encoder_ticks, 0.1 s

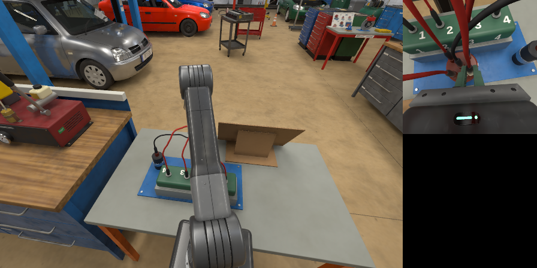R joints -16 64 61 13 92 -162, 537 129 132, -63 5 -77, 9 100 0, 14. Torso joints 541. Base. Camera -84 13 802, 74 11 -67, 14 -99 0
1860,2779,2737,2200,3100,201,14,541,0,0,2048

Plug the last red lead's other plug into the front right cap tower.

1860,2790,2738,2200,3088,199,0,541,0,0,2048
